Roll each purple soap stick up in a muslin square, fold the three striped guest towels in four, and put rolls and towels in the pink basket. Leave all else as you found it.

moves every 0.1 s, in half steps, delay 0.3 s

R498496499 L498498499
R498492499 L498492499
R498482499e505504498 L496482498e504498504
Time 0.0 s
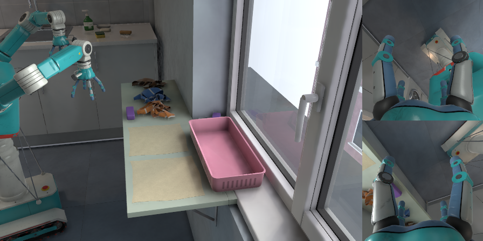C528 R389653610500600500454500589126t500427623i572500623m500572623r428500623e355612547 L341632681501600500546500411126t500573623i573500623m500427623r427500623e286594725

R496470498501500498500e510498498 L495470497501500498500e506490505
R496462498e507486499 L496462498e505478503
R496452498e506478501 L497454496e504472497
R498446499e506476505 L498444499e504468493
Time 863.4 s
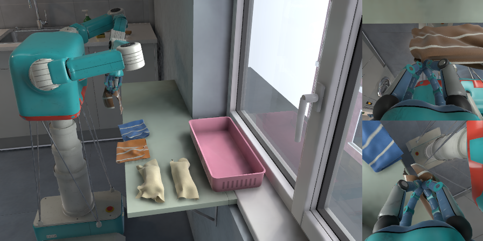C528 R415654617478597489450498586008t500489623i506500622m500511623r493500623e451594555 L408653657477597495580516442005t500511621i501500623m500493622r489500621e409591730

R496536498499500502500 L496534500
R501536498499500502500e501520503 L499536502499498502500
R505534498e502516496 L504534502
R509532500499500502500 L508532502501500503500
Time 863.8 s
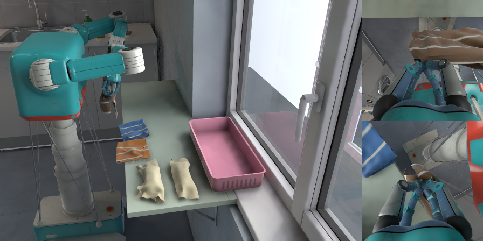C528 R412661616475596488450498587008t500489623i506500622m500511623r493500623e451599556 L405660656474596496579518442005t500511621i501500623m500493622r489500621e411595729

R515526501501500503500 L516526504
R523522503500500504500 L523522507500500504500
R531514504500500504500 L530514508
R536512504500500504500 L533512505500500504500
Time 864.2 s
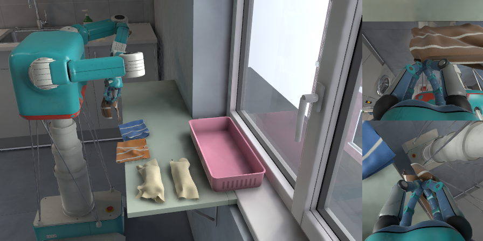C528 R414668617473596488450497587008t500489623i506500622m500511623r493500623e451603556 L407668656472596495579520442005t500511621i501500623m500493622r489500621e412600729

R538508504497500505500 L535510506499500506500
R538508504497500505500 L537508507497500505500
R537508507500500504500 L538508508498500504500
R538508505500498504500 L538510508500500504500
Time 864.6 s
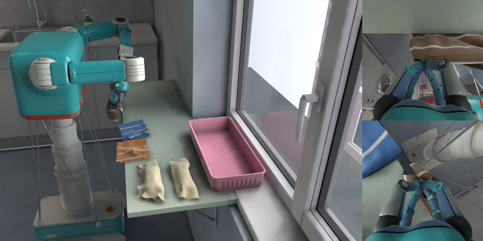C528 R421671618469594488451495587008t500489623i506500622m500511623r493500623e452606555 L414671658468595494578523442005t500511621i501500623m500493622r489500621e413603728

R538508505500498504500 L537510507500500504500
R538510505500500504500 L537508507500500504500
R538510505497500505500 L538508508500500504500
R535508506497500505500 L537510507500500504500
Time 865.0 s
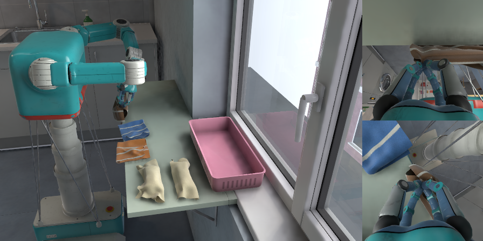C528 R430673619466593487450494587008t500489623i506500622m500511623r493500623e451609555 L423673659464593493577525441005t500511621i501500623m500493622r489500621e414605727

R535508506500500504500 L537510507500500504500
R535510506500500504500 L535510506500500504500
R536510504500500504500 L535510506499500506500
R537510507500500504500 L535510506499500506500
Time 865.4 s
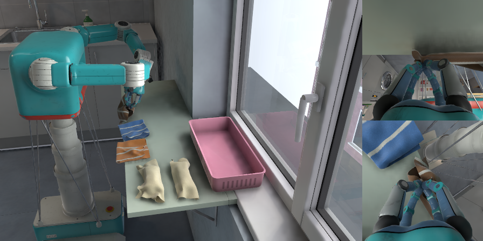C528 R438676621462591486451492587008t500489623i506500622m500511623r493500623e451612557 L431676661461592493576528441005t500511621i501500623m500493622r489500621e416608724

R535510506497500505500 L535510506500500504500
R535508506497500505500 L535508506500500504500
R535508506500500504500 L537508507498500504500
R537510507500500504500 L535510506498500504500
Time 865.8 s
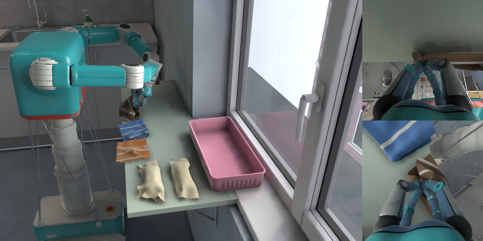C528 R446679622457589486451491587008t500489623i506500622m500511623r493500623e449615561 L439678662456590493574532441005t500511621i501500623m500493622r489500621e419610720

R537510507498500504500 L535510506500500504500
R533508505498500504500 L535508506500500504500
R527506504 L528506503
R519504503499500502500 L517504502499500502500
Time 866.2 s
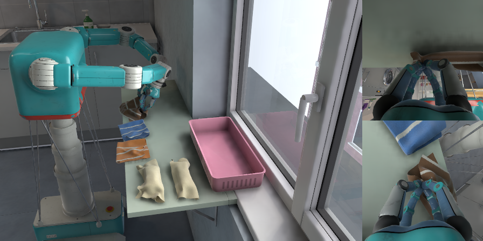C528 R454682623454587485451489587008t500489623i506500622m500511623r493500623e446618569 L447681664453588492573534441005t500511621i501500623m500493622r489500621e422613715

L508500502
hold
hold
hold
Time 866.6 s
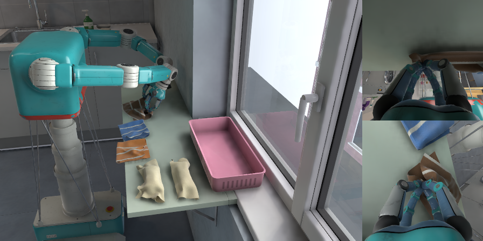C528 R458683624452586484452489587008t500489623i506500622m500511623r493500623e442620576 L452682664451587491572535440005t500511621i501500623m500493622r489500621e423615712

hold
R502500501501500498500 L502502501
R506504501 L506504501501500498500
R509508500500500496500 L508508502502500496500
R511508501 L510508503502500496500
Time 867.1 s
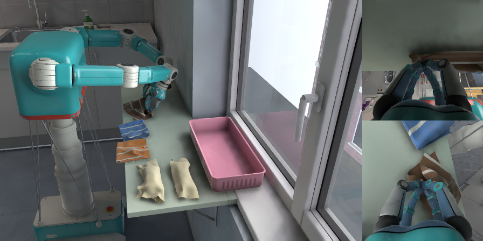C528 R458683624452586484452489587008t500489623i506500622m500511623r493500623e442620576 L452682664451587491572535440005t500511621i501500623m500493622r489500621e423615712

R510506503502500496500 L508508502502500496500
R505504503 L505506503
R503502499
L500498500
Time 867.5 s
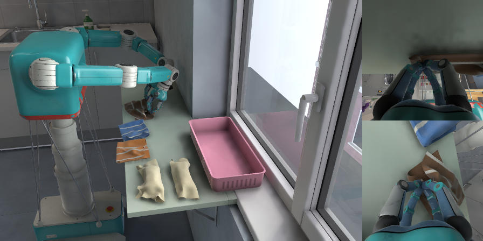C528 R461685625455588485451490587008t500489623i506500622m500511623r493500623e440621579 L454685665453588492573534441005t500511621i501500623m500493622r489500621e424616710

hold
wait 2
R498496499t500520486i473500477m500469476r529500476 L500496500499500497500i472500474m500528477r527500481
R501494498499500497500t500512491i483500486m500479484r518500485 L499494502t500490493i484500485m500518486r517500489
Rt500495498i505500497m500500496r496500497 L501494503501500498500t500506499i508500497m500496497r498500499
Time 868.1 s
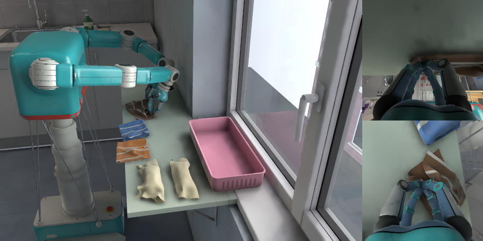C528 R462686625455588485451489587008t500489623i506500622m500511623r493500623e439621579 L455685665453588492573534441005t500511621i501500623m500493622r489500621e424616710

R502494496501500498500t500483501i521500501m500517500r479500501 L501494503t500517501i526500500m500479500r483500502
R504492496502500496500t500480502i524500502m500520501r476500502 L500494504501500498500t500519502i529500501m500477501r480500503
R504492497t500483502i523500503m500519502r477500502 L503492504500500496500t500515502i526500502r481500503
R501492498499500497500t500493500i511500501m500510500 L503492504t500506501i513500501m500490501r491500501
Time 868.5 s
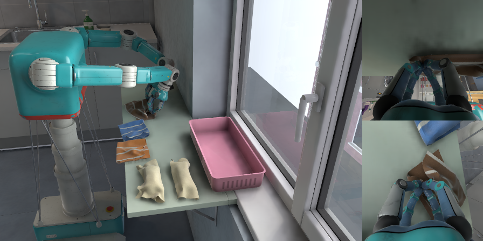C528 R462685624456589485451490587014t500485621i510500620m500513621r489500621e440620578 L455685665455589492574532441014t500516621i507500621m500489621r487500620e424616711

R501494498t500499500i503500500m500503500r496500500 L501492503501500498500i504500501m500497501
R504494497501500498500r501500500 L501494503501500498500
R504494497502500496500 L501494503502500496500i499500500
R502492496 L501492503
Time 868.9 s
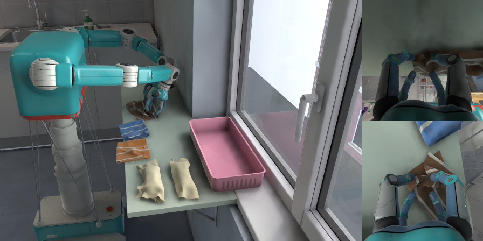C528 R463685624458589485451491587047t500469623i530500623m500530623r468500623e441619577 L456684666457590492574531441047t500530623i531500623m500470623r470500623e424615712

R501492498499500497500 L503492504499500497500
R504492497499500497500 L503494504499500497500
R502494496502500496500 L501494503
R501494498 L501494503501500498500
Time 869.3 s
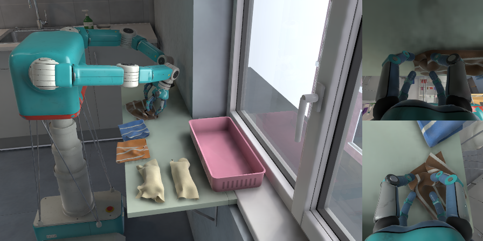C528 R464684623460590486451492587047t500470623i530500623m500530623r470500623e443619575 L457683667458591493575530441047t500530623i530500623m500470623r470500623e423614712

R501496498
hold
hold
hold
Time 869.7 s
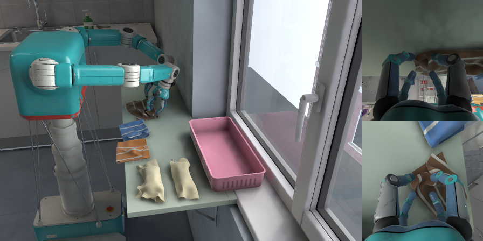C528 R465683623461591486451492587046t500470623i530500623m500530623r470500623e444618573 L457682668459591493575529441047t500530623i529500623m500470623r470500623e423613713

R496482498501504494500e518480473 L497484501501500494500
R495466497504508487500e532464449 L496468503502500487500e492470521
R491454496507512481500e531454437 L495456502503500481500
R487446496510516480500 L495450502504500478500
R481450497508522484500 L493454501503502481500
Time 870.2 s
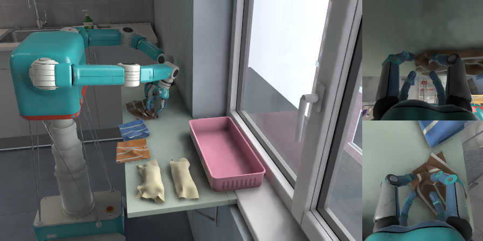C528 R465681623464592488452493587046t500470623i530500623m500530623r470500623e447614568 L457681668462592494576527441047t500530623i529500623m500470623r470500623e422611715

R478458500504526488500 L492460498500504487500
R476466504503528490500 L493464496501506489500
R473468505502528492500 L491468496501508489500
R473468505502528492500 L492468494501508489500
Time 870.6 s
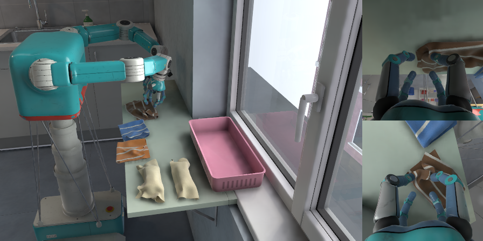C528 R462671622476597497464494593046t500470623i530500623m500530623r470500623e451605556 L457671668476597496579517441047t500530623i529500623m500470623r470500623e419602720

R475468505502530492500 L491468496501506489500
R473470505502530492500 L491470496501506489500
R473470505502528492500e499466488 L491470496501508489500e496492503
R473470505502528492500 L491468496501508489500e493482505
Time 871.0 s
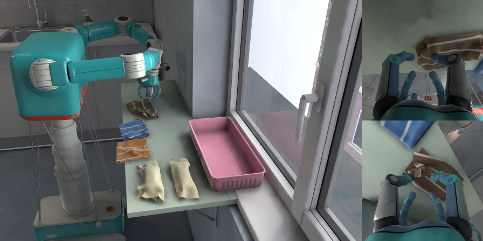C528 R457664624483598503485494599046t500470623i530500623m500530623r470500623e452599551 L456664667484599498577511437047t500530623i529500623m500470623r470500623e417598723

R473470505502530492500 L488470496501506489500e490474506
R473470505502530492500 L489470495501506489500
R475470505502528492500 L491470496500508491500
R479474505502522492500 L495474497500506491500
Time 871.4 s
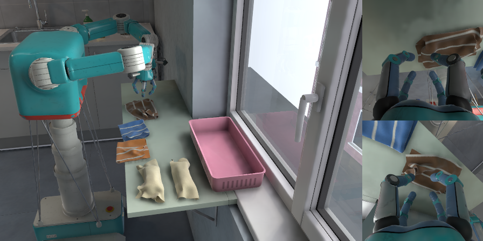C528 R452658625490599508507493600046t500470623i530500623m500530623r470500623e452592549 L454658666493600499574505433047t500530623i529500623m500470623r470500623e415593724

R484482501501514494500 L495484497501504494500
R491490500 L496490498
R497496501500502500500
hold
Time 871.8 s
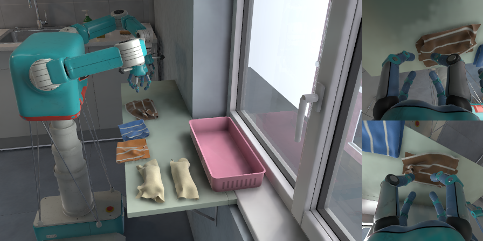C528 R447653626498599510525491596046t500470623i530500623m500530623r470500623e451587549 L453653666500600500571500429047t500530623i529500623m500470623r470500623e413591725

hold
R497506496500498500500t500504500i496500500m500496500r504500500 L493500496500496500500t500496500i496500500m500505500r504500500
R499516493498496499500t500505500i495500500m500495500e501502498 L487506494500492500500t500495500
R499524488496492500500t500505500m500495500r505500500 L484510492500490500500t500495500i495500500m500505500r504500500
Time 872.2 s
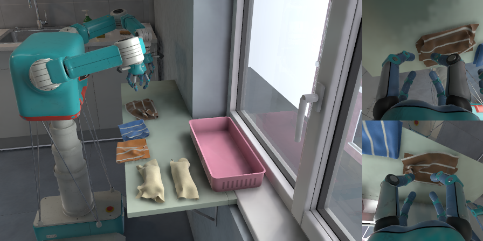C528 R447652626499599510527490596046t500470623i530500623m500530623r470500623e451586549 L453652665500600500570500429047t500530623i529500623m500470623r470500623e413590725

R500528487496490500500t500505500i495500500m500495500r505500500 L480510490500490500500t500499500i499500500r501500500
R500532487496490498500t500505500i495500500m500495500r505500500 L478512491500488500500t500494498i490500497m500510496r510500497
R500532487496490498500t500501500i499500500m500499500r501500500 L478512491500488500500t500498500i498500500m500501500r502500500
R500534487496490498500t500507498i491500497m500490497r509500497 L478512491500486500500t500494498i492500497m500508497r508500497
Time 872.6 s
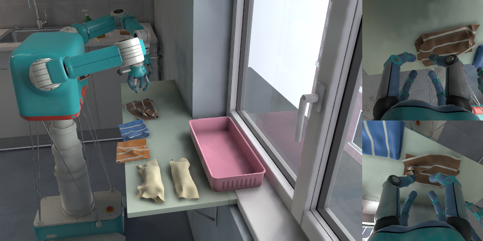C528 R447657625498600508522492597037t500475623i526500623m500526623r474500623e451588549 L450654664500600500574500433037t500525623i526500623m500475623r474500623e413591726

R500532487496492498500t500501500i498500500m500498500r502500500 L479512489500486500500t500502501i502500501m500497501r498500501
R499532484496490498500t500506498i491500497m500491497r508500497 L479512489500488500500t500502501i503500501m500497501r498500501
R501532485496490498500t500498501i502500501m500502501r498500501 L478512491500488500500i504500502
R500532487496490498500i502500501r498500501 L478512491500488500500
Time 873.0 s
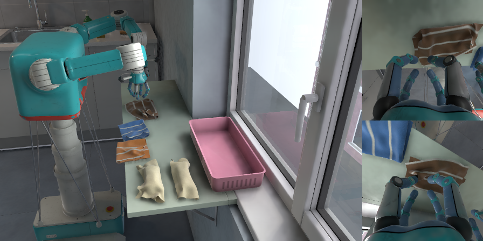C528 R447664622499600506515495599026t500480623i520500622m500520622r480500622e452593549 L446658662500600500581500441028t500521622i520500621m500480622r479500621e414592726

R500532487496492498500 L479512489500488500500
R500532487496492500500e501512503 L479514489502486501500
R501532489498490499500 L478514491502488501500
R502530492498492499500 L477516493500490500500
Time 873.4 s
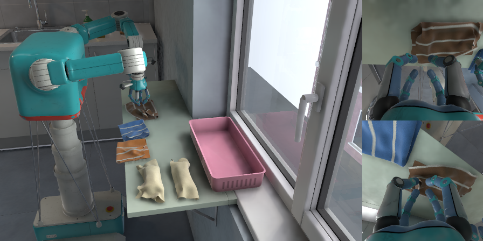C528 R447672618500600502507498600026t500480623i519500622m500519622r480500622e453597548 L441661660500600500586499449034t500524623i523500623m500477623r477500623e414594725

R503530495498494499500 L477518493500492500500
R504530500 L477522493
R504528504 L476526495
R505528507 L475528496
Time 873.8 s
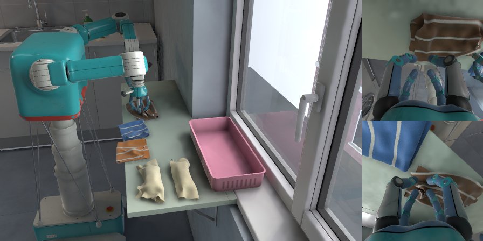C528 R448680616500600500501500600028t500479623i520500623m500520623r479500623e453600549 L437665658500600500590500457034t500524623i524500623m500477623r477500623e415596725

R507526508 L477526497
R506520505 L481520497
R503512504 L486512497
R499504502
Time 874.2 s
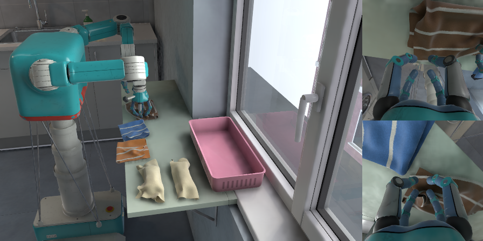C528 R450687617500600500500500600028t500479623i520500623m500520623r479500623e453605551 L432671657500600500591500457034t500524623i524500623m500477623r477500623e416600725

L498500499
hold
hold
Ri501500501r499500501
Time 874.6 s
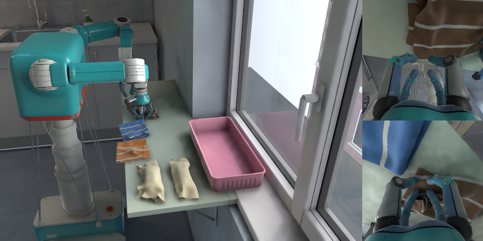C528 R451689618500600500500500600027t500479623i520500623m500520623r480500623e452606551 L430674656500600500590500457034t500524623i524500623m500477623r477500623e416601724

hold
hold
Rm500501501
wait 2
Rt500505500i496500500m500495500r504500500
Rr505500500
Rt500505500i495500500m500495500
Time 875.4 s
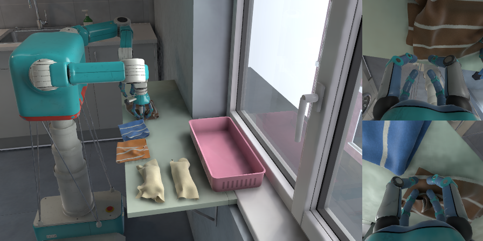C528 R451689618500600500500500600028t500479623i520500623m500520623r480500623e452606551 L430674656500600500590500457034t500524623i524500623m500477623r477500623e416601724

Rt500505500i496500500m500494500r505500500 L500498500
R498504499t500505500i495500500m500494500r505500500
Rt500506500i495500500m500494500r506500500
Rt500501499i495500500m500493499r506500499
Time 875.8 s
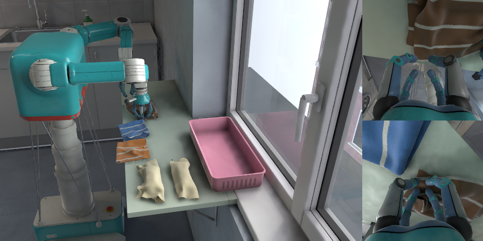C528 R451689618500600500500500600019t500484624i517500623m500516624r483500623e452606551 L430674656500600500590500457034t500524623i524500623m500477623r477500623e416601724

Ri494500500m500493499r502500499
Ri494500500m500493500
Ri493500499m500494499
Ri499500499m500492500r501500499
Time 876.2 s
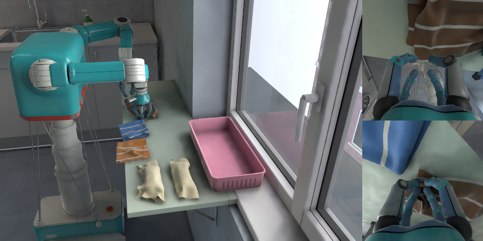C528 R451689618501600500500500600012t500485624i513500624m500510624r485500624e452606551 L430674656500600500590500457034t500524623i524500623m500477623r477500623e416601724

Rt500505498i492500496m500491495r509500496
Rt500514493i480500488m500480486r521500489
Rt500521487i471500478m500472475r530500479
Rt500522486i470500476m500470474r531500478
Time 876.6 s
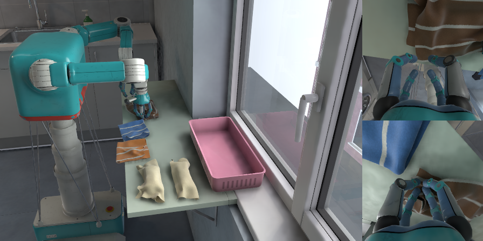C528 R451689618500600501500499600008t500485623i510500624m500506625r485500624e452606551 L430674656500600500590500457034t500524623i524500623m500477623r477500623e416601724

Rt500519487m500471475
Rt500517489
Rt500516489i473500478
hold
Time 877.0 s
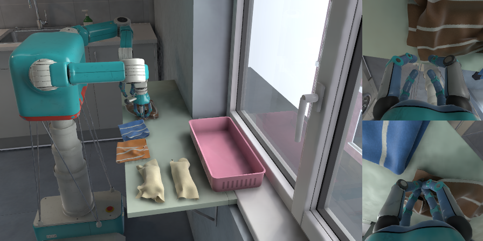C528 R451689618500600501500499600000t500491620i506500622m500505623r488500622e452606551 L430674656500600500590500457034t500524623i524500623m500477623r477500623e416601724

hold
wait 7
R496500498
R495494497
R494486499
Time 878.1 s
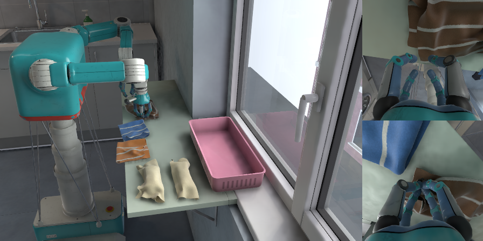C528 R451689618500600501500499600000t500492620i506500622m500505623r488500622e452606551 L430674656500600500590500457034t500524623i524500623m500477623r477500623e416601724

R493476501t500511492
R493472501
R493474501t500495505i499500502m500500501r498500501
R493480501
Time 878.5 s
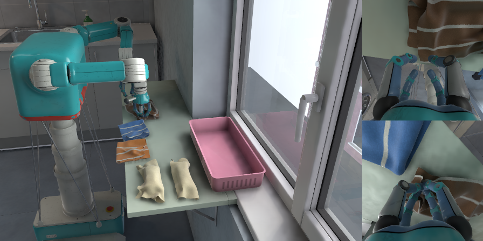C528 R450687618500600500500500600000t500496618i505500621m500506623r489500622e453604551 L430674656500600500590500457034t500524623i524500623m500477623r477500623e416601724

R496484500t500497504i497500501r498500501
R497490501t500501502i492500502m500499499
Rt500504500i491500500
Rt500504500i490500498
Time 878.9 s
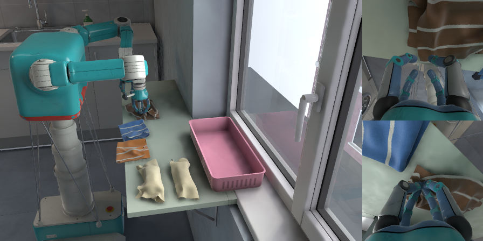C528 R448682618500600500500500600002t500492622i508500624m500507625r488500623e453602550 L430674656500600500590500457034t500524623i524500623m500477623r477500623e416601724

Rt500506500
Ri492500497m500498499
Rt500507499
R498496499t500497498i500500498m500504499r501500500
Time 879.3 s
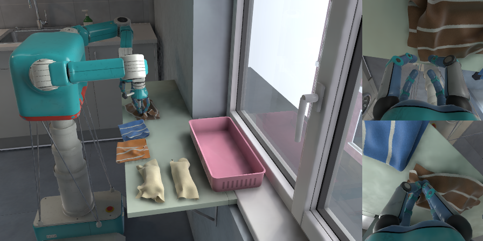C528 R448682618500600500500500600002t500493624i505500627m500508624r487500623e453602551 L430674656500600500590500457034t500524623i524500623m500477623r477500623e416601724

R498494499t500484499i515500496m500512499r493500500
R498492499t500481499i516500495m500518499r487500500
R498492499t500483499i521500497r487500500
R498490499i514500499
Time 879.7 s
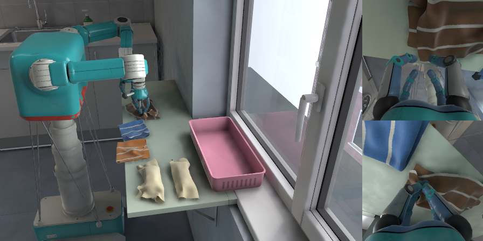C528 R448681618500600500500500600003t500493625i507500628m500509624r487500623e453602550 L430674656500600500590500457034t500524623i524500623m500477623r477500623e416601724

R499490497t500496499
R497490496
R496490498
R498490499i501500500
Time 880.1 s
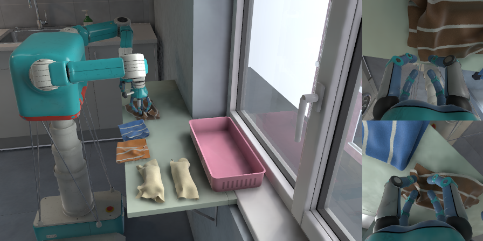C528 R448680618500600500500500600037t500474623i525500624m500525623r475500623e453601550 L430674656500600500590500457034t500524623i524500623m500477623r477500623e416601724

R498488499
R498488499
R498490499
R499490497
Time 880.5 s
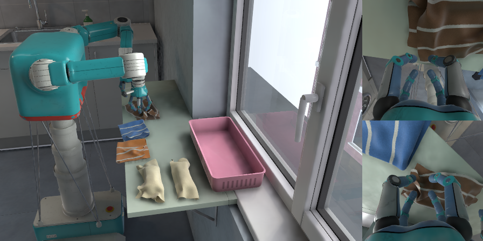C528 R448678618500600500500500600039t500473623i526500623m500526623r473500623e453600549 L430674656500600500590500457034t500524623i524500623m500477623r477500623e416601724

hold
R498494499
hold
hold
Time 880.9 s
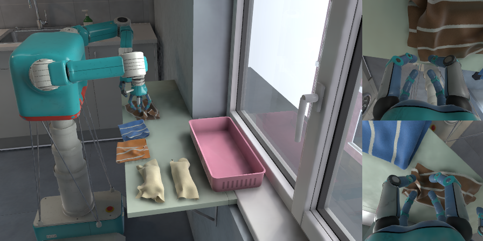C528 R448677618500600500500500600039t500473623i527500624m500526623r473500623e453599549 L430674656500600500590500457034t500524623i524500623m500477623r477500623e416601724

hold
R503504499t500499500i501500500m500501500r499500500
R505510498
R508516497
R510520498
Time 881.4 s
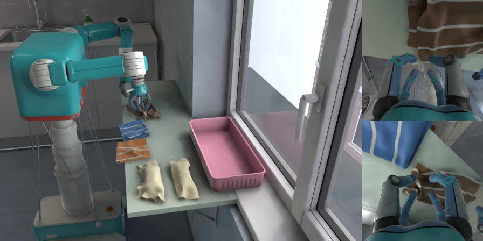C528 R448676617500600500500500600039t500473623i527500623m500526623r473500623e453599549 L430674656500600500590500457034t500524623i524500623m500477623r477500623e416601724

R508524497
R505524498
R504524500
R502524501
